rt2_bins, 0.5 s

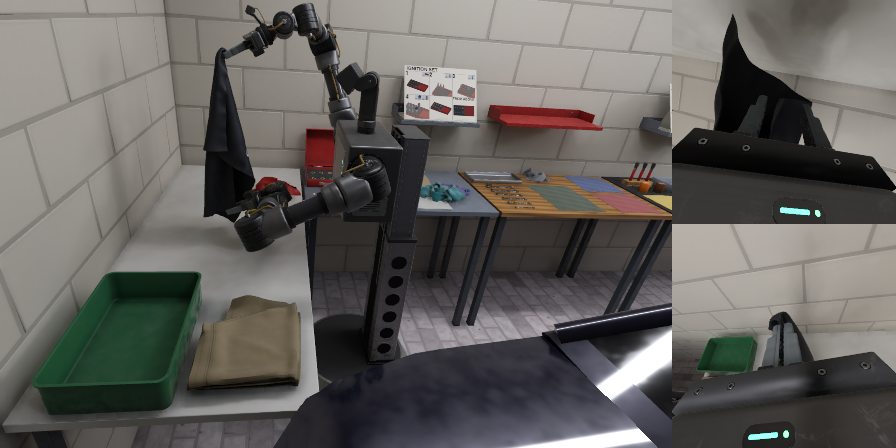R 522 -80 1494, 87 16 -47, 18 -98 0, 3. L 528 -53 944, 86 -27 -44, 30 95 0, 46. Base. Camera 334 1353 1626, -13 -88 -46, -99 11 7

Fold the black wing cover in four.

0 128 128 128 128 128 128 247 128 128 127 128 128 128 176 128 128 128
